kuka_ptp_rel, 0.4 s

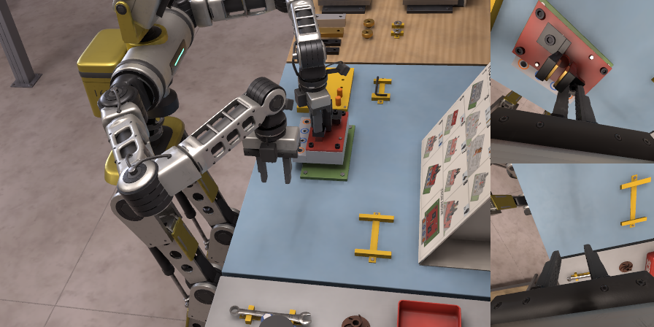R joints 96 64 -79 112 -81 104 -41, 395 -280 1079, 0 0 -100, 100 1 0, 40. L joints 96 13 -94 89 -85 87 -79, 438 1 1000, 0 1 -100, 45 -89 0, 12. Torso joints 441. Base. Camera 670 -1291 2017, -24 72 -65, 97 22 -12

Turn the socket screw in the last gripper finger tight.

R: PTP_REL {A1 0.00, A2 -0.05, A3 -0.01, A4 -0.04, A5 -0.01, A6 0.01, A7 0.02}
L: PTP_REL {A1 -0.27, A2 -0.09, A3 0.29, A4 -0.23, A5 -0.21, A6 0.29, A7 -1.31}
L: GRIP(27.0)
